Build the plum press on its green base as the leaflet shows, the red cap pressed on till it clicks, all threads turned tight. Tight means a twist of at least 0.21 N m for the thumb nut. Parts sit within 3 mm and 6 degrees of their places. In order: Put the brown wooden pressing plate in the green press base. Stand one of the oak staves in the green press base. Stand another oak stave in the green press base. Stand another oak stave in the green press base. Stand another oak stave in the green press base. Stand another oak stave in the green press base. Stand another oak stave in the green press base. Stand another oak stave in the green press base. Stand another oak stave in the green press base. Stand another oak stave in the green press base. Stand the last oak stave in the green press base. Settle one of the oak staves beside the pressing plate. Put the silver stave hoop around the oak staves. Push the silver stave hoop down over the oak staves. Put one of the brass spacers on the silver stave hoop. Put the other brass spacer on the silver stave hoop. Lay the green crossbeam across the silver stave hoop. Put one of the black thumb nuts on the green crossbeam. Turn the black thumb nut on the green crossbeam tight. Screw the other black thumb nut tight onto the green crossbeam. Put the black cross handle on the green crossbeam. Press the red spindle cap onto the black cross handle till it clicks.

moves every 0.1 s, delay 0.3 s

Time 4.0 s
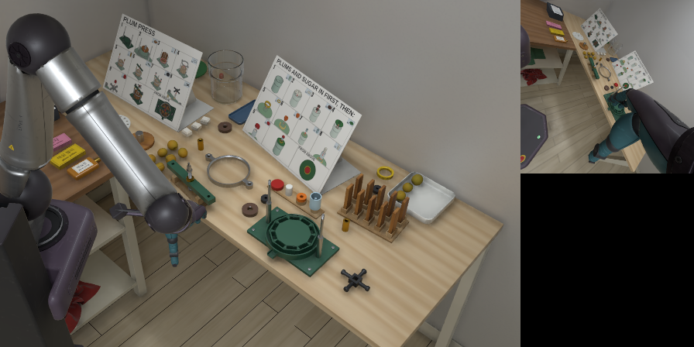C543 R461748460500600500509500600096t515488623i521606624m504606625r487607622l472604602e413631462

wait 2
Ri501500500r500489501l500498501
Ri502500500m501500500r500458494l502476507
Rm502500500r502436467l506446496
Rm502500500r503448447l507438468
Ri501500500r502475456l504461454
Rl502488462
hold
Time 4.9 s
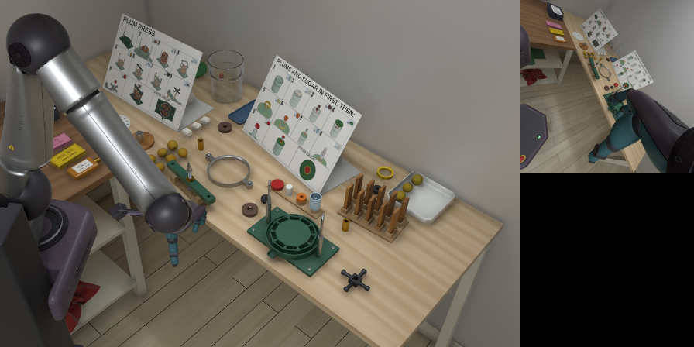C543 R461748460500600500509500600096t515488623i523605624m505606625r488564614l474578609e413631462

Rt500501500i500499500m500499500r500501495l501501494
R491500512t500512501i500485501m500488500
R479500531i500485501l500500499
R467500549t500515501i500487500m500488500
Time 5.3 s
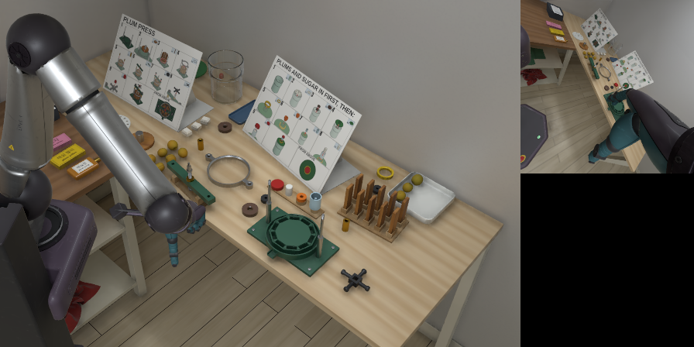C543 R461748460500600500509500600096t515488623i524605624m506606625r490539571l479539561e413631462

R460499559t500513500i500489500m500488500
R457499563t500514500i500489500m500488500
R457499563t500506500i500495500m500488500
R457500563t500505500i500496500m500495500
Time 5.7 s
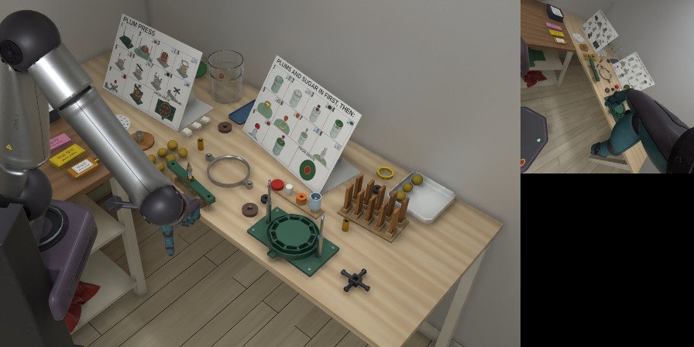C543 R455748469500600500509500600074t515502624i524589625m506593625r490540567l479539560e403628463

R457500563t500499500i500499500m501500500
R457500563t500510499i500494499m500497499r500500498l500500499
R457499563t500501500i500499500m500499500r500500499l501500500
R457499563t501512499i500494500m500493499r500500498l500500499
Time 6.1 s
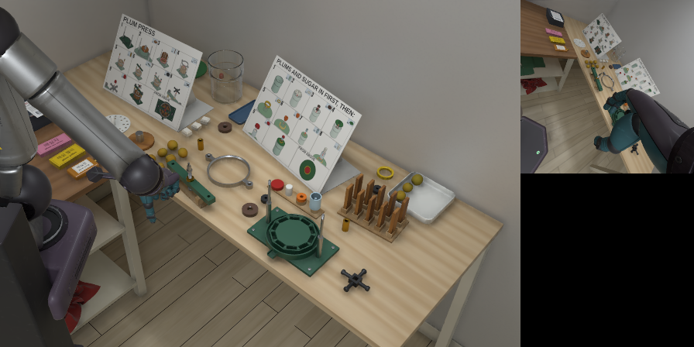C543 R442748489500600499509501600054t515512624i524581625m506581625r490540566l479539560e388626461

R457499563t500497500i500502500m500500501r500500501l500500501
R457500563i500502500
R457500563m500502500
R457499563
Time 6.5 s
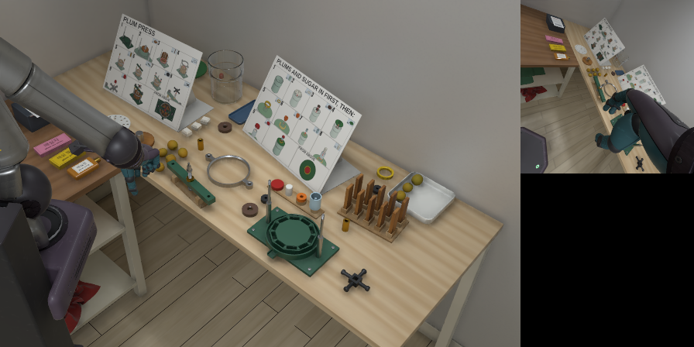C543 R428748509500600499509501600043t515519624i524576625m506578625r490540565l479539559e382627457

R457499564
R457499564
R457499564
R461499558
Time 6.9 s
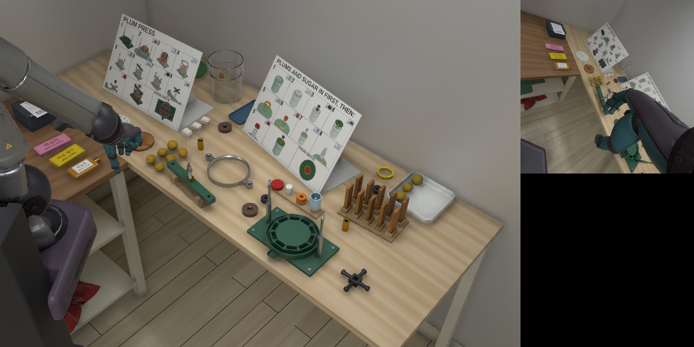C543 R415748528500600499509501600050t515514624i524579625m506579625r490540566l478539560e385626459

R467498548
R473497539
R478497533
R482497527
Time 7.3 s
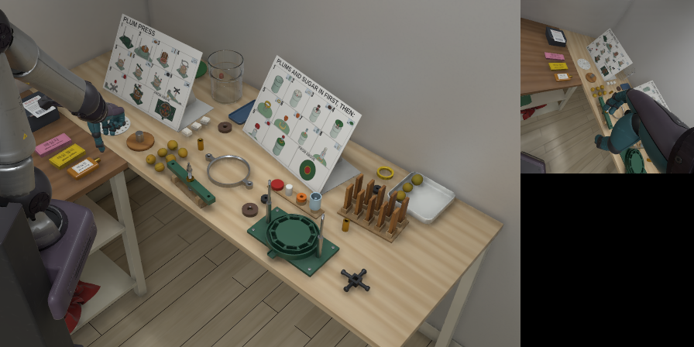C543 R402749548500600499509501600050t515514624i524579625m506579625r490540566l478539560e390627469

Re486502514
R494497509
hold
hold
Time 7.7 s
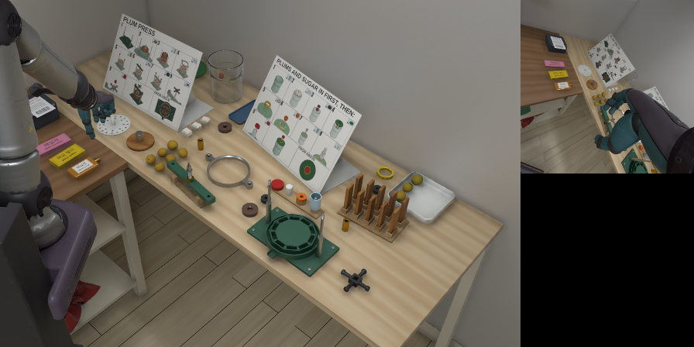C543 R396748557500600500509500600050t515514624i524579625m506579625r490540566l478539560e389628475

hold
hold
hold
B503499496
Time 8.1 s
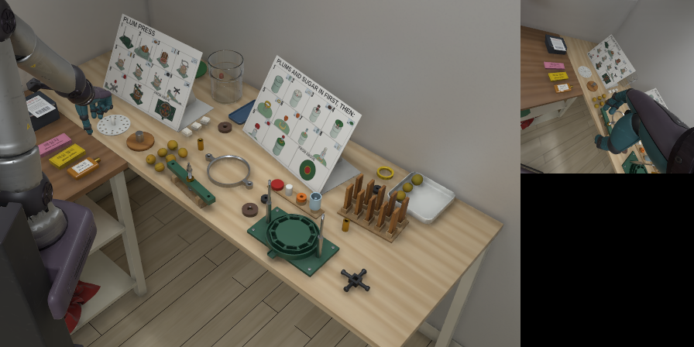C543 R394748560500600500509500600050t515514624i524579625m506579625r490540566l478539560e386628477

B513494484
B526486466
B538479450
B546476440
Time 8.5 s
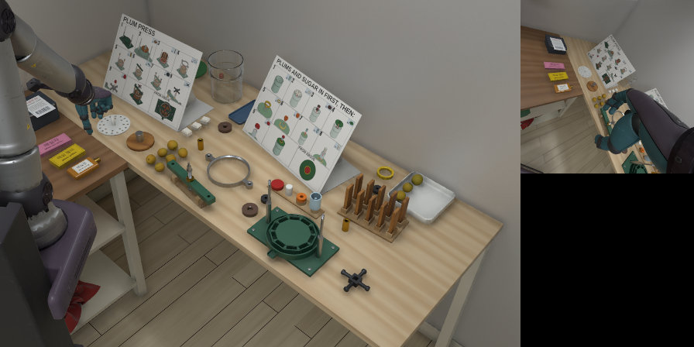C543 R395748560500600500510500600050t515514624i524579625m506579625r490540566l478539560e388628478

B547475439
B542478445
B531483458
R498499495 B517491476
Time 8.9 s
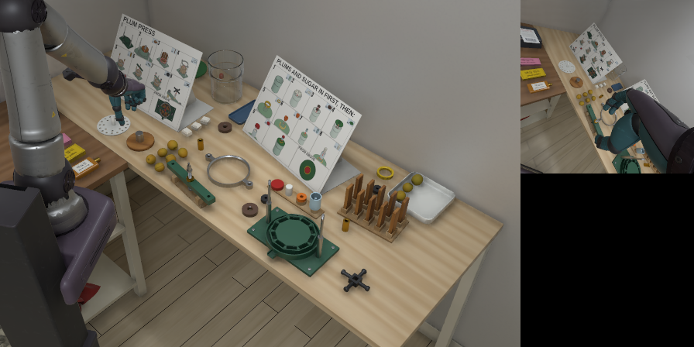C543 R424748573500600500525500597050t515514624i524579625m506579625r490540566l478539560e405628494

hold
hold
hold
hold
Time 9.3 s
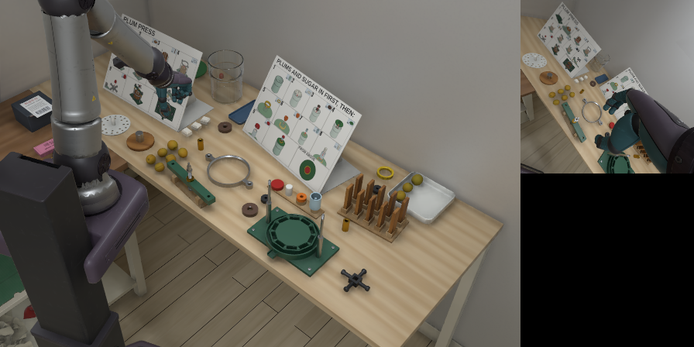C543 R445748579500600500535500594050t515514624i524579625m506579625r490540566l478539560e414628499

hold
hold
hold
hold
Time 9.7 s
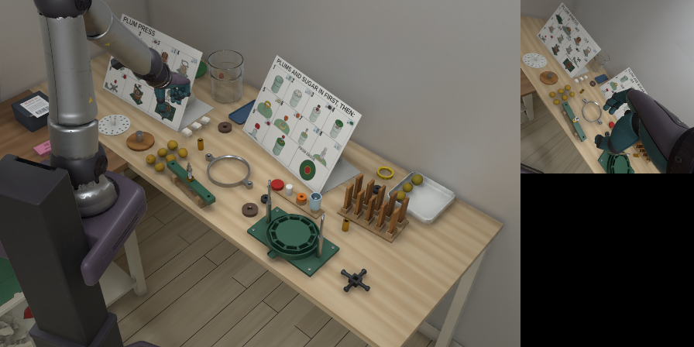C543 R443748578500600500534500594050t515514624i524579625m506579625r490540566l478539560e414628500

R500501499
R500506499e500506500
R501514499e500514500
R500522499e501522500
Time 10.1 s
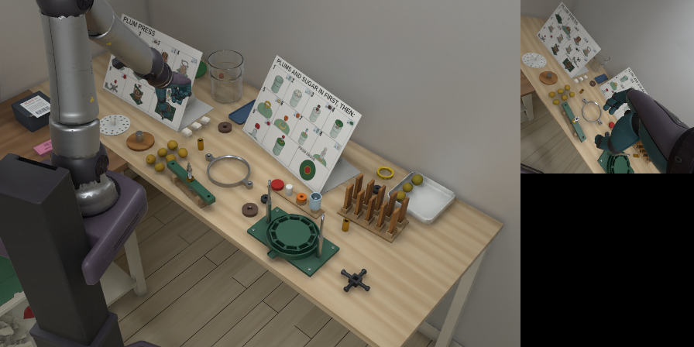C543 R443748578500600500534500594050t515514624i524579625m506579625r490540566l478539560e415628500

R500530499e508527501
R500534499e511529502
R501533498e508530501
R501530498e503529500
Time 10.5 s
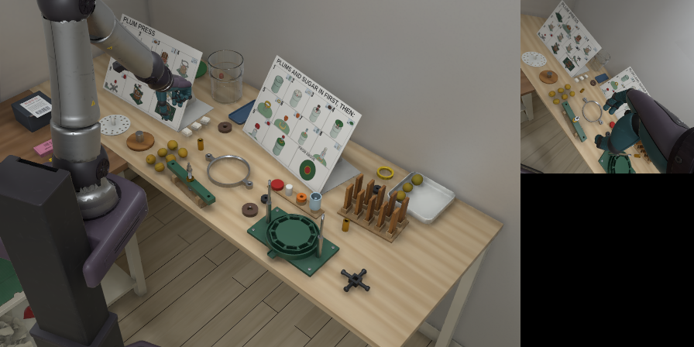C543 R443753578500600500534500594050t515514624i524579625m506579625r490540566l478539560e415633501

R500528498e500529499
R500529499e502529500
R500528499e500529500
R500527499e498529500
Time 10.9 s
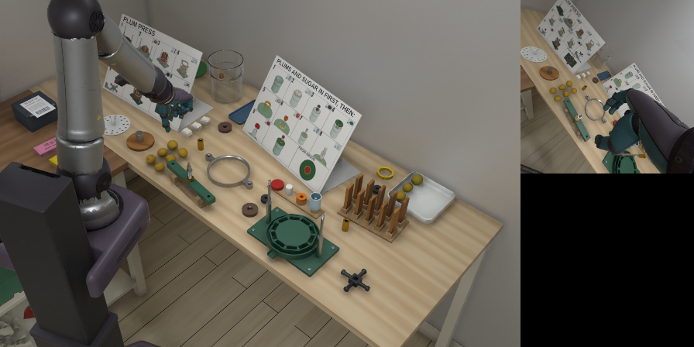C543 R443763578500600500535500594050t515514624i524579625m506579625r490540566l478539560e417643501

R501528499e500528500
R500528499e499529500
R500527499e497529500
R500523499e491528498
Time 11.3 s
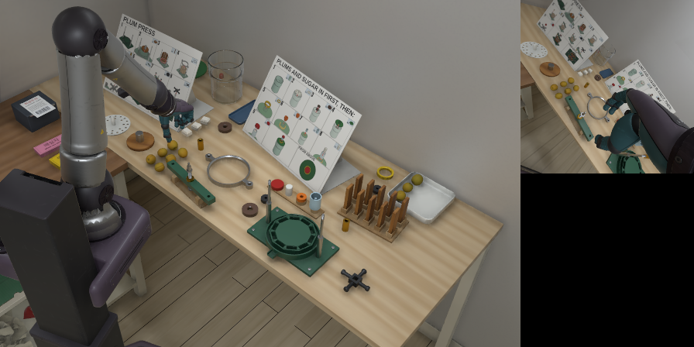C543 R443772578500600500534500594050t515514624i524579625m506579625r490540566l478539560e417652501

R500517499e489523497
hold
hold
hold
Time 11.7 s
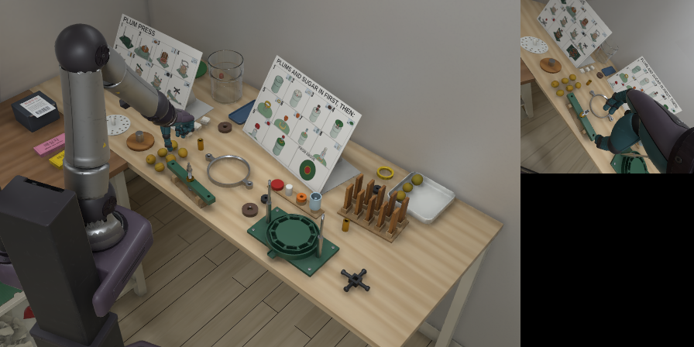C543 R443780578500600500534500594050t515514624i524579625m506579625r490540566l478539560e415660500

hold
hold
R491509516500498500500
R481518533500497500500
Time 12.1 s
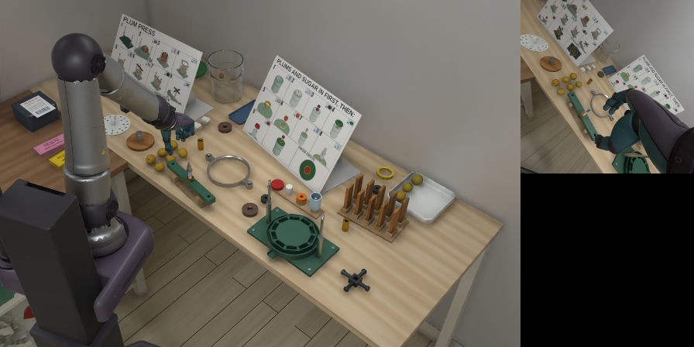C543 R443782578500600500534500594050t515514624i524579625m506579625r490540566l478539560e414662500

R472526548500496500500
R469529554500495500500
R467530555500495500500
R467530555501495500500e504525556
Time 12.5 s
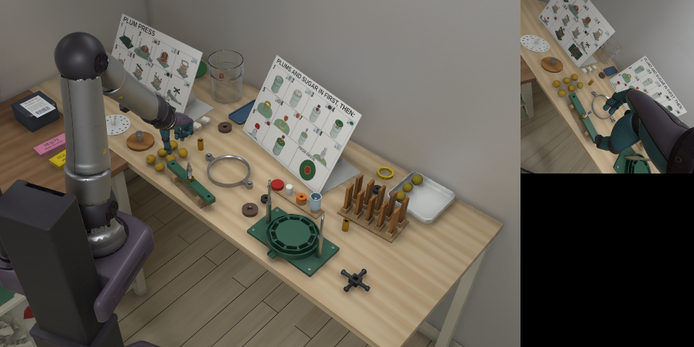C543 R440785584500600500533500594051t515514624i524579625m506579625r490540566l478539560e417664508

R466530555501494500500e498528555
R467529556501494500500e492530553
R467529555501495500500
R468529555501495500500
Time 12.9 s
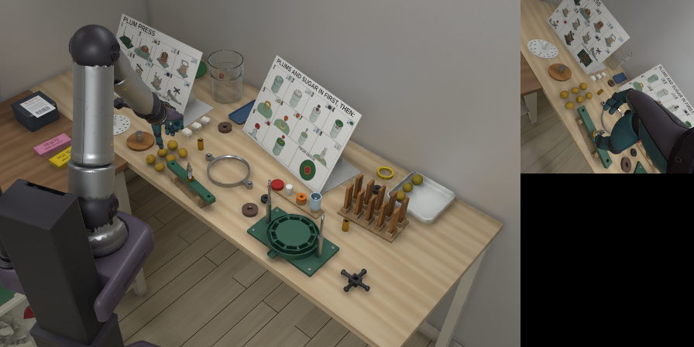C543 R430795601500600499527501596051t515514624i524579625m506579625r490540566l478539560e417672526

R467529555501495500500
R467529556501495500500
R467529556501495500500
R467529556501494500500
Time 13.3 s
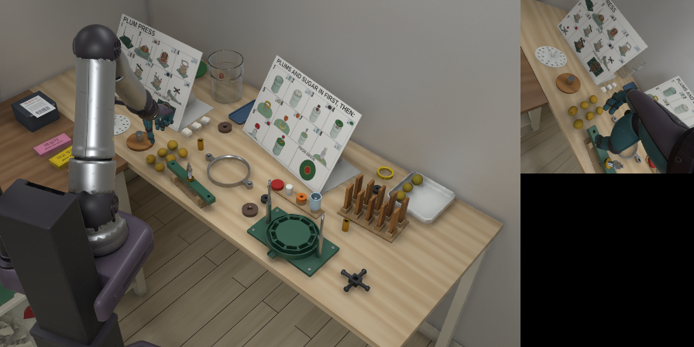C543 R420804619500600500522500598051t515514624i524579625m506579625r490540566l478539560e409682542

R467529556501494500500
R468528556501494500500
R468528556501495500500
R469528552501495500500e463570521
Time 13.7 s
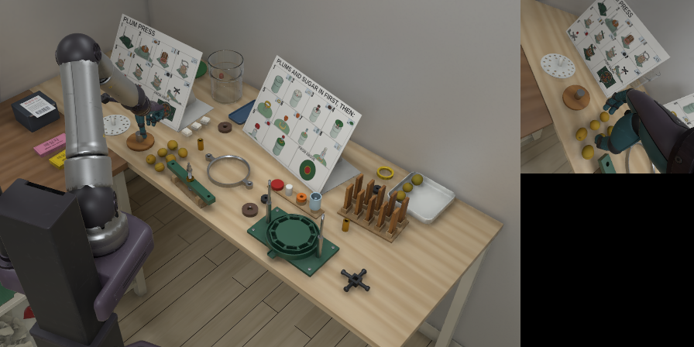C543 R410814637500600500516501599051t515514624i524579625m506579625r490540566l478539560e391698554

R477528537e476557516
R487525521e489540511
R495516508501499500500e498521507
Re502510504
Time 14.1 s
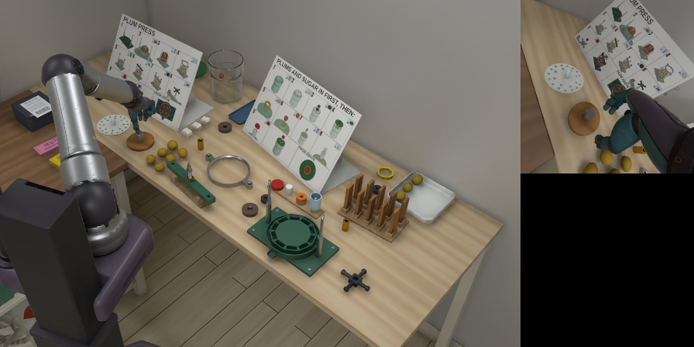C543 R400823654500600500510500599051t515514624i524579625m506579625r490540566l478539560e379718561

R500503499
R501501499500500500500
hold
R501499499
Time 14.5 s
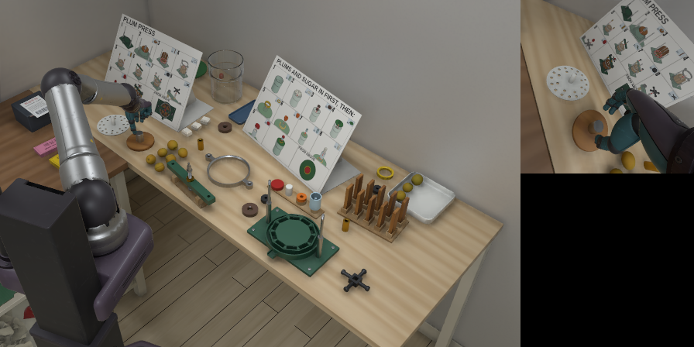C543 R397829658500600500509500600051t515514624i524579625m506579625r490540566l478539560e378723562

hold
R501499498
R503501498
R504505497
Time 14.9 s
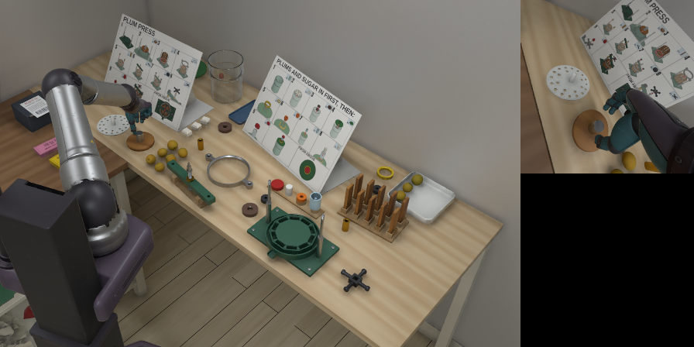C543 R397829658500600500509500600051t515514624i524579625m506579625r490540566l478539560e378724562

R504516497
R503526498
R501527498
R501522499
hold
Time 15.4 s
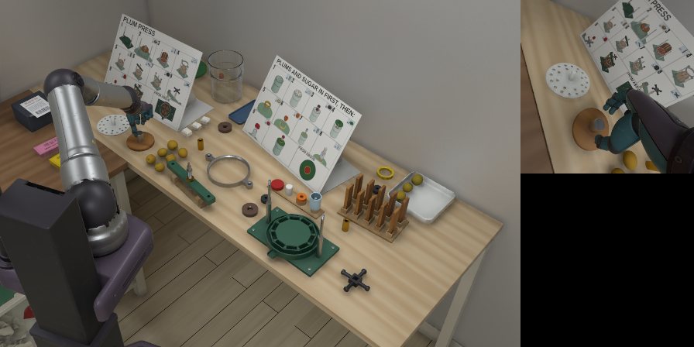C543 R398833657500600500509500600051t515514624i524579625m506579625r490540566l478539560e380725564

hold
hold
hold
hold
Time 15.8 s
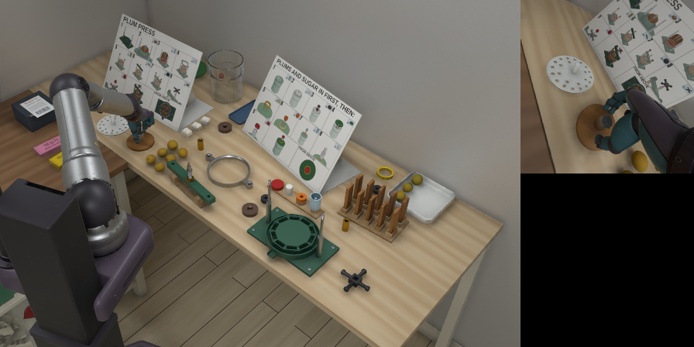C543 R398839657500600500509500600051t515514624i524579625m506579625r490540566l478539560e381729565

hold
R501499498
R501498497
hold
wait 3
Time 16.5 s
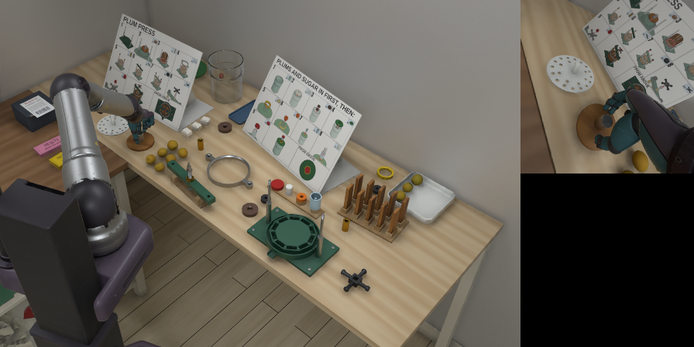C543 R398839657500600500509500600051t515514624i524579625m506579625r490540566l478539560e382728565

Rt500506500i500495500m500496500
hold
Ri500495500m500496500
Rt500504500i500495500m500496500
Rt500503500i500495500m500496500
Rt500503500i500495500m500496500
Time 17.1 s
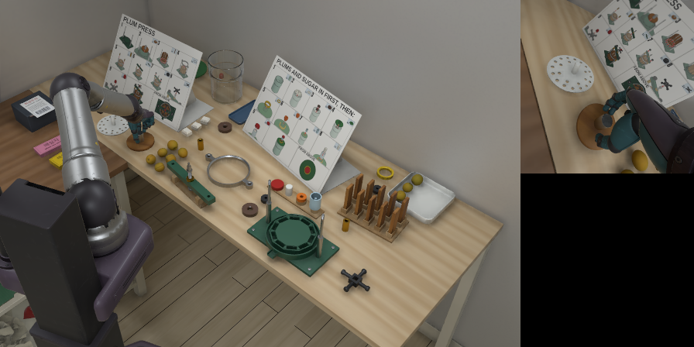C543 R398838657500600500509500600042t515519624i524575625m506576625r490540566l478539560e382728565

Rt500503500i500495500m500496500
Rt500503500i500495500m500496500
Rt500503500i500495500m500496500
Rt500503500i500495500m500496500
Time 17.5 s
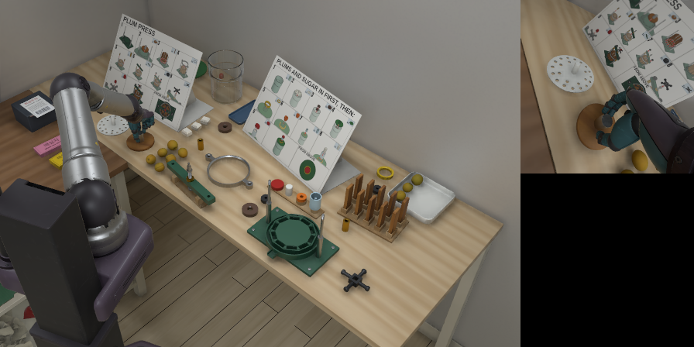C543 R398838657500600500509500600034t515522624i524569625m506571625r490540566l478539560e382728565

Rt500504500i500501500m500496500
Ri500502500m500496500
Rt500499500i500502500m500496500
Rt500501500i500498500m501500500
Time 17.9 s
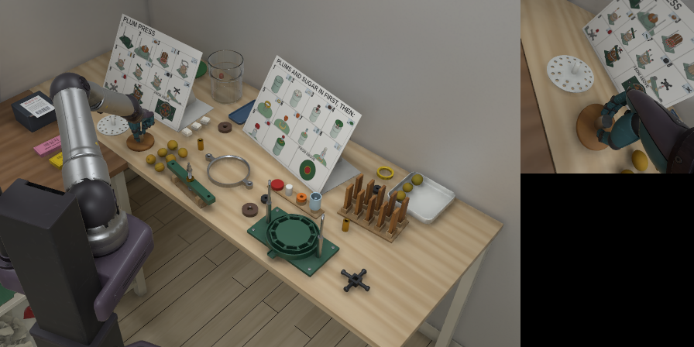C543 R398838657500600500509500600025t515525624i524565626m506566625r490540566l478539560e382728565

Rt500508498i499494499m500497499r500500498l501500499
Rt501513497i499493498m500496498r500500497l501500497
R501490498t501510498i499496499
R502472498t501511497i500495498r500500497l501500497
R506454494t501513497i499494498m499494498r500500497l501500497
